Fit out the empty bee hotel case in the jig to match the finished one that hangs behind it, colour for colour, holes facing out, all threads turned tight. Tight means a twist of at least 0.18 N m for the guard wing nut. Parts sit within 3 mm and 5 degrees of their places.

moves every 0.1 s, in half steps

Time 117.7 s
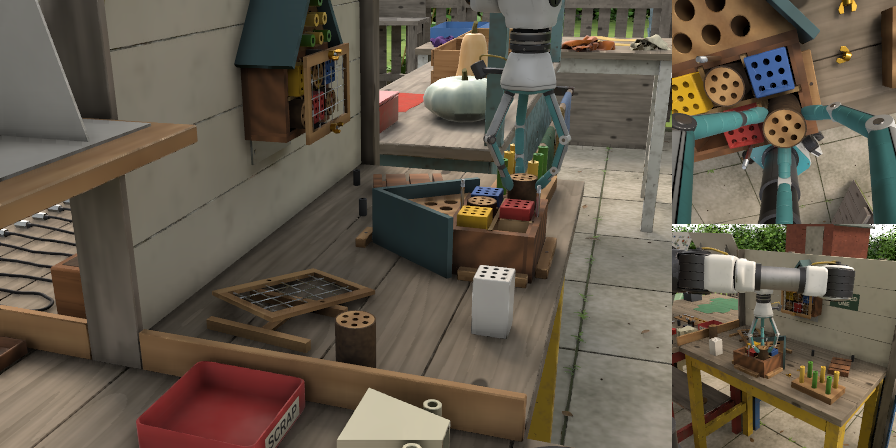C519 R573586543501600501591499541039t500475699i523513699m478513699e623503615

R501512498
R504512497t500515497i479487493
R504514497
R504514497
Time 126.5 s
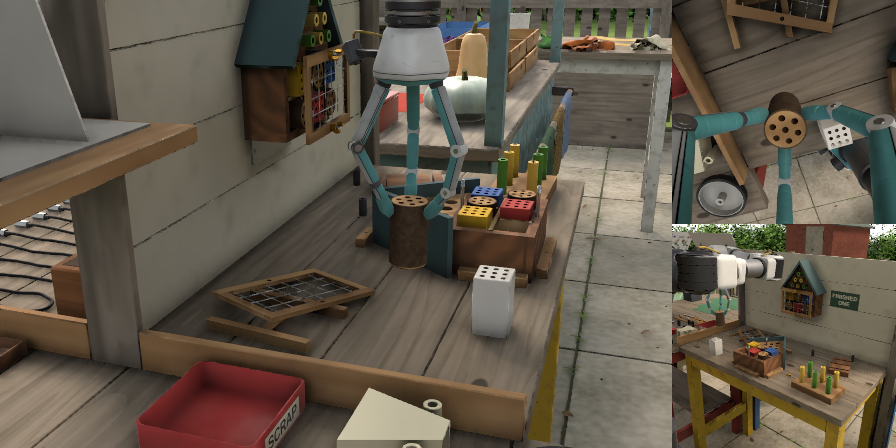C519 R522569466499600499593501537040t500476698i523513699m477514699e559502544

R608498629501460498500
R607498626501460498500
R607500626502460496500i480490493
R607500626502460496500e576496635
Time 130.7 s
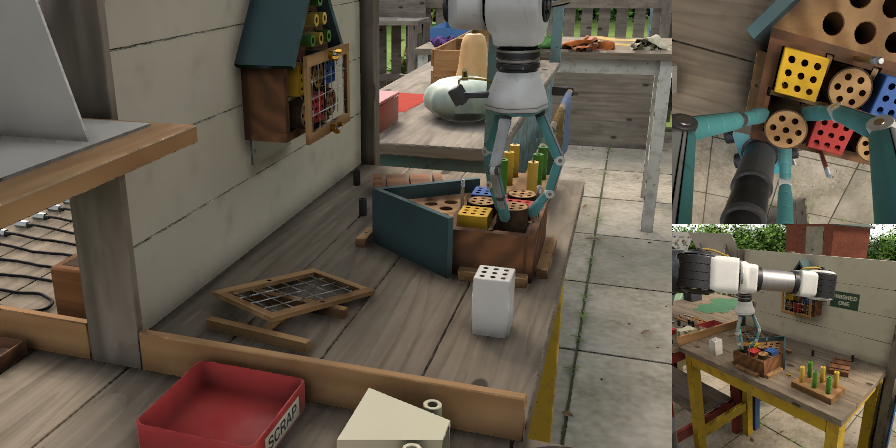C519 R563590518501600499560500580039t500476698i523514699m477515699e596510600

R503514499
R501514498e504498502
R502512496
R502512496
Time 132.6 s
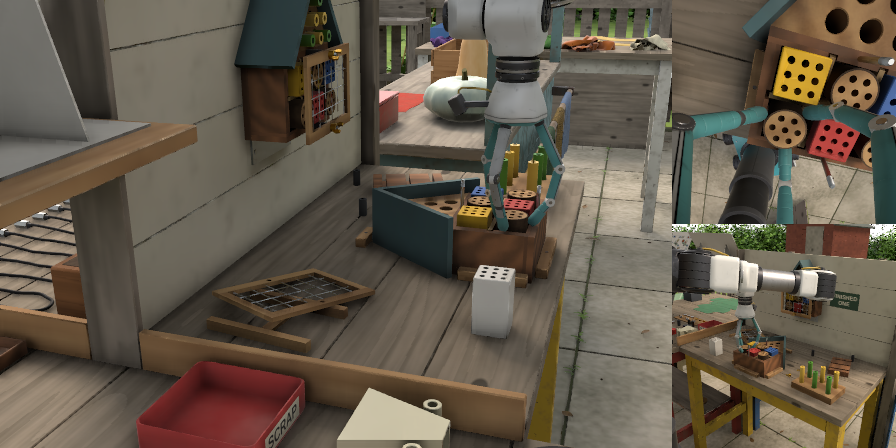C519 R563593518501600499560500580045t500473699i525515699m475516699e596510600

Rm499501500
R501494498
R501474498i501501500
R504450502
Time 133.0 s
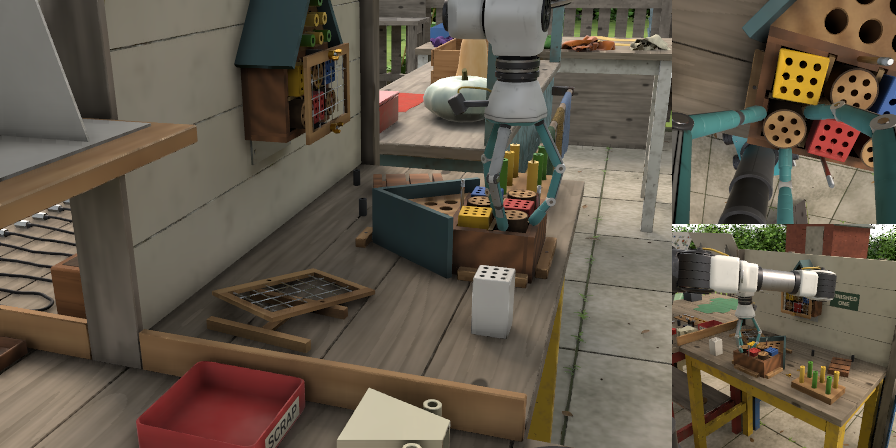C519 R563593518501600499560500580048t500472699i526516699m474517700e596510600

R511424519
R520412545502498501500t500498500i500499500m499499500
R535426584502496501500
R546450616502496501500t500498501
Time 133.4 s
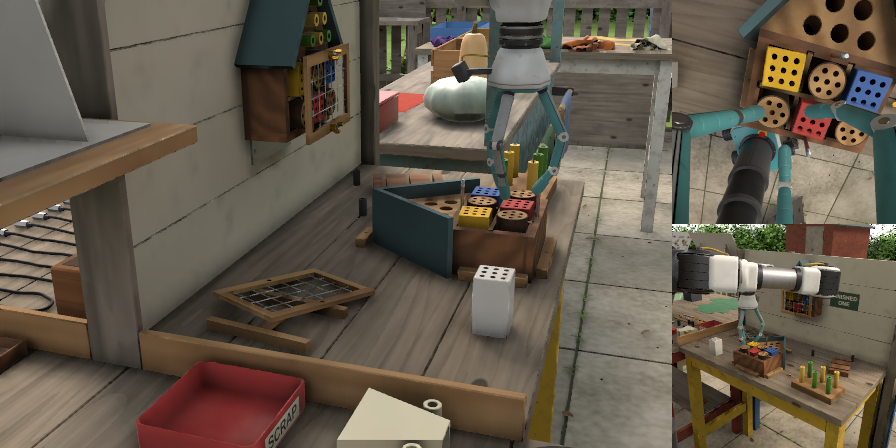C519 R565581524501600499559500581049t500470699i527516699m473516700e602506605

R553474637502494501500
R556488645500494500500
R557494646500494500500t500499500
R557498646502494501500
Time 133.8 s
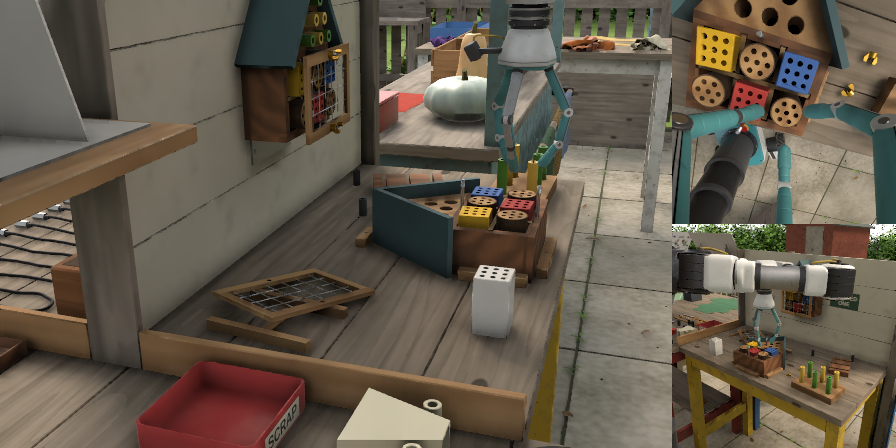C519 R573578546500600499557501582050t500469700i527516699m473516700e627501616

R557496646502494501500
R556498648502494501500e674474514
R556498648502494501500
R556504644502494501500
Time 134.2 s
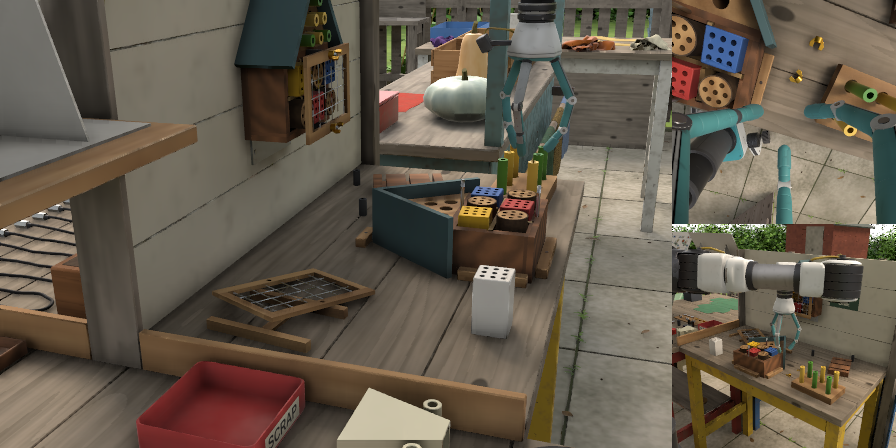C519 R582578569500600499554501584050t500468699i527516699m473516700e655497619

R552514630502494501500
R544526611
R528536574
R516538539
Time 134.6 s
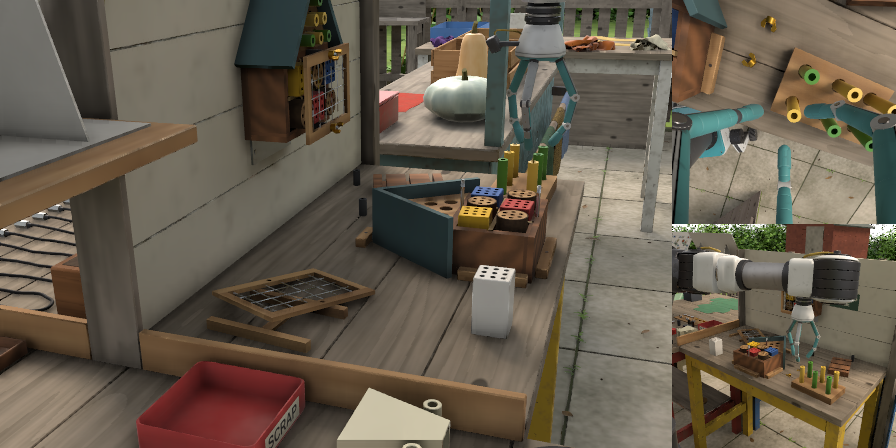C519 R589581588500600500552501586050t500468699i527516699m473516700e672493617

R506528514
R504516502
hold
hold
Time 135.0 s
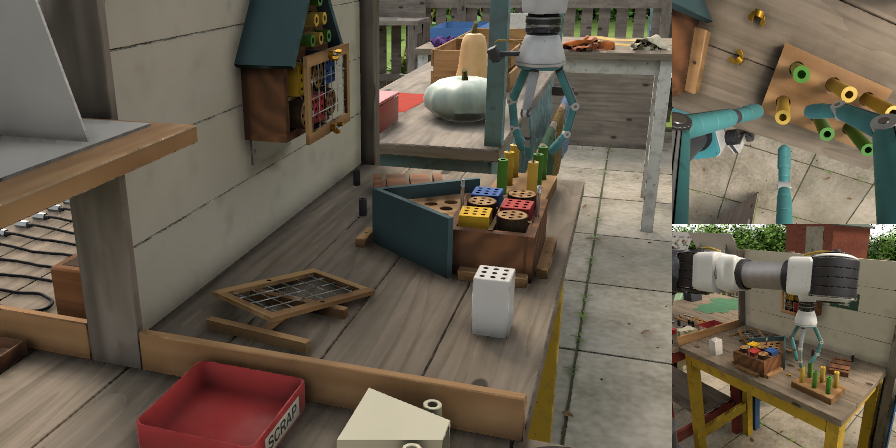C519 R590585590500600500552500586050t500468699i527516699m473516700e673493617

hold
hold
hold
R499496497
hold
hold
R499498497
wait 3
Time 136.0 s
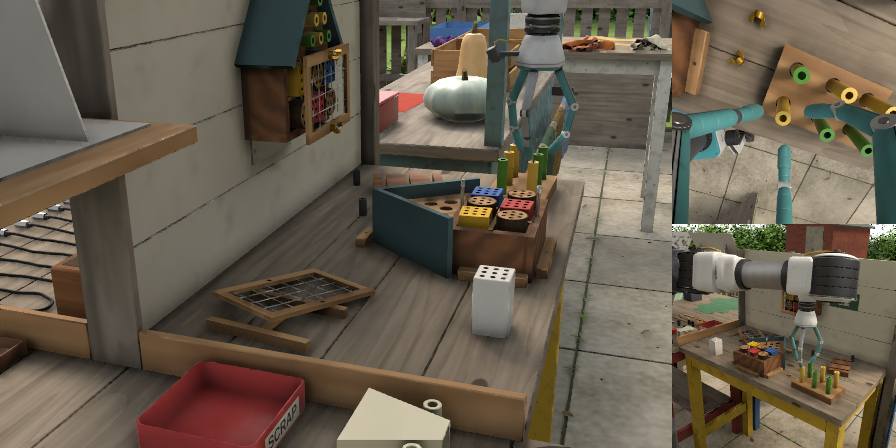C519 R589585590500600500552500586050t500468699i527516699m473516700e672493617

R500514496500498500500t500503500i498499500m503498500
R500532496t500505500i497498500m504497500e488510501
R500544496t500505500i497498500m504497500
R500544496t500505500i497498500m504497500
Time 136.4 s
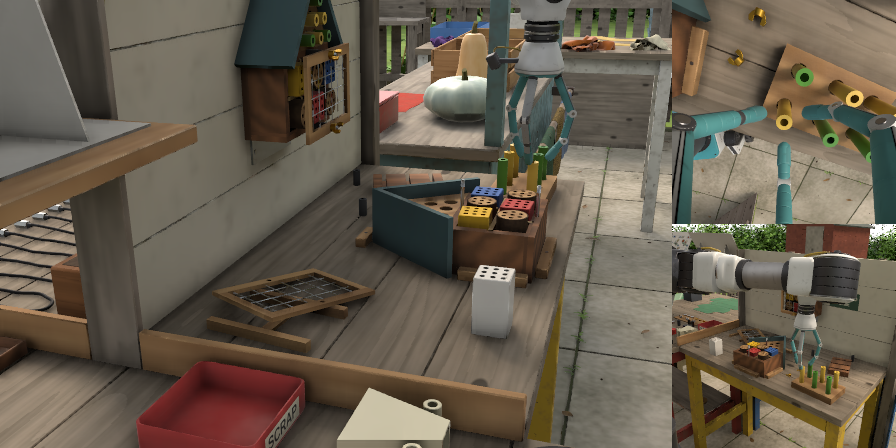C519 R589589590500600500551500586042t500473699i524514699m477513699e671494618

R502530496t500505500i497498500m504498500
R502516496i497498501
Rt500501500i499500500
Rt500506498i493496498m508496498
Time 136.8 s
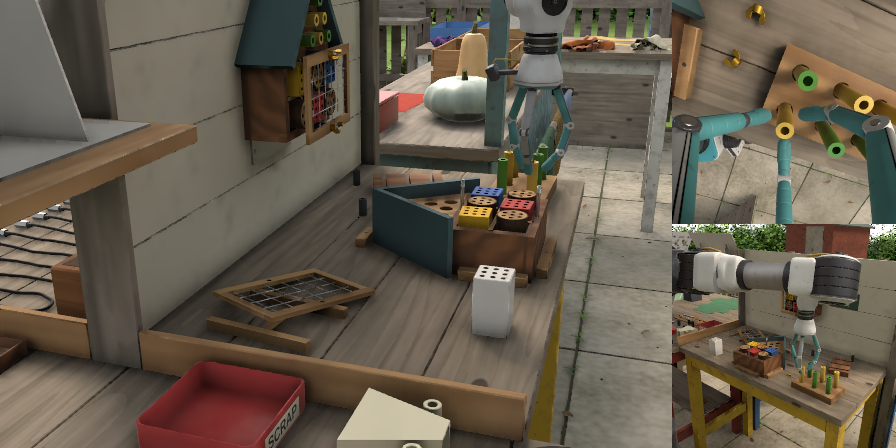C519 R589593590500600500551500586033t500478699i521512700m481511699e670494618

Rt500500501i498499500m499500500
Rt500498501m498501501
Rt500500501i501500501m500500501
Rt500506499i496498500m504498500
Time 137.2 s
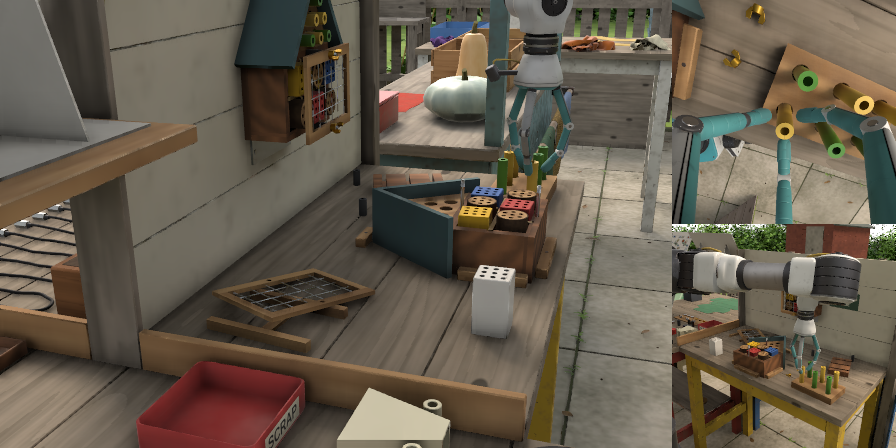C519 R589593590500600500551500586030t500478700i519511699m482511700e670494618

Rt500506500m505497500
Rt500505500i496498500m504497500
Rt500505500i496498500m504498500
Rt500505500i496498500m505498500
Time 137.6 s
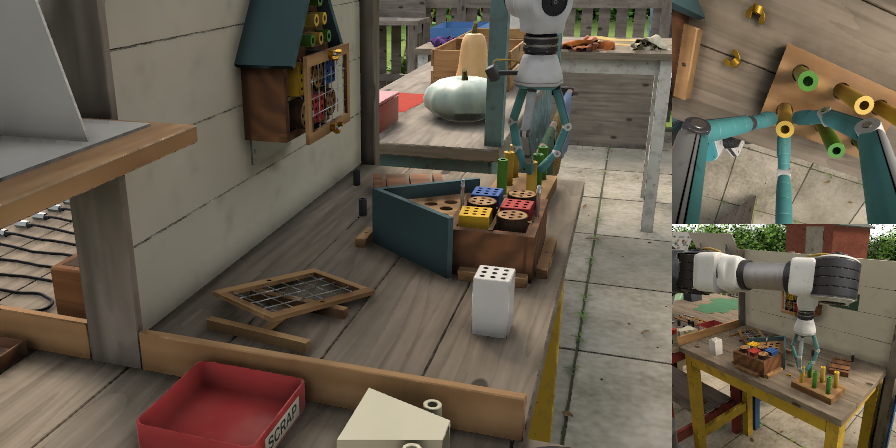C519 R589593590500600500551500586018t500486700i514508699m487507700e670494618

Rt500501500i500499500m501500500
Rt500505498i493495497m507495497
Rt500510496i487492495m514491494
Rt500514494i482490492m517489492
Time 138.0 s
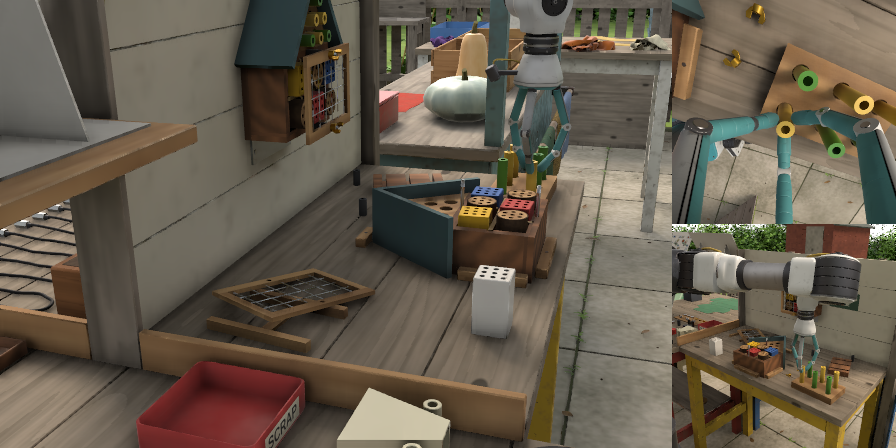C519 R589593590500600500551500586015t500488699i513508699m489507699e670494618

R501494498t500513495i483491493
R501474498t500512496m517490493
R501448498
R502412496i483490493
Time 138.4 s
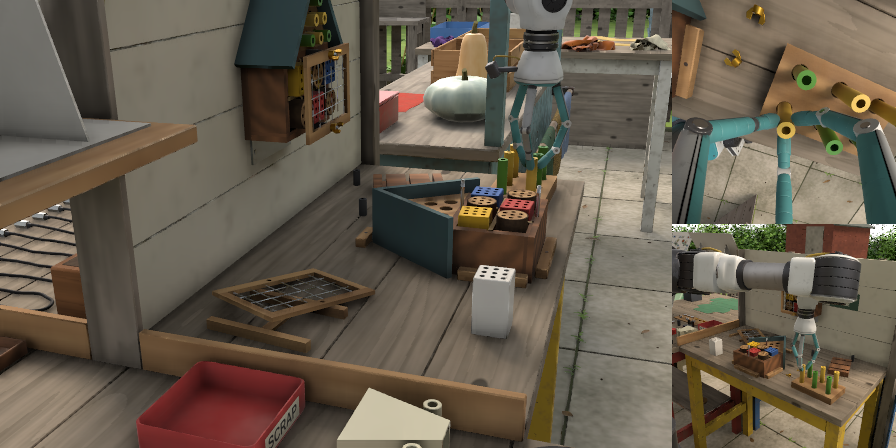C519 R589590590500600500551500586014t500489699i513508699m489506699e671494618

R500382496e521496494
R495358488500498500500e514502498
R484352479501496498500e485508504
R459378451501492498500e441508511
